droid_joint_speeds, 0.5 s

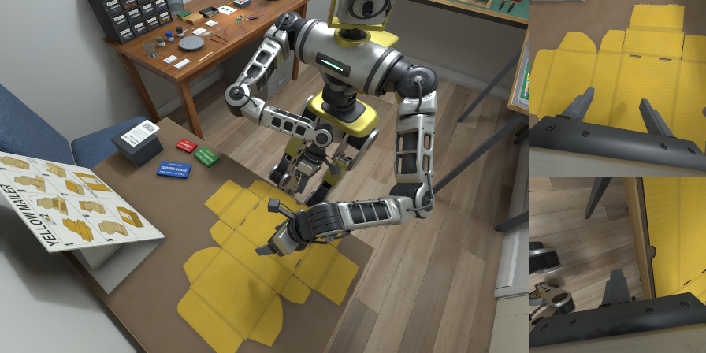R joints 70 -4 -101 105 -138 91 15, 327 111 -14, 43 9 -90, 89 10 44, 0. L joints 50 35 -36 86 68 -84 124, 555 177 72, 27 -43 -86, -96 -11 -25, 80. Torso joints 352. Base. Camera 724 315 691, -41 -39 -83, -70 72 1

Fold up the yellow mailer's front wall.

[0.00, 0.00, 0.00, 0.00, 0.00, 0.00, 0.00, 1.00, 0.02, -0.04, -0.01, -0.06, -0.02, -0.01, 0.04, 0.27, 0.000, 0.000, 0.000, 0.000]
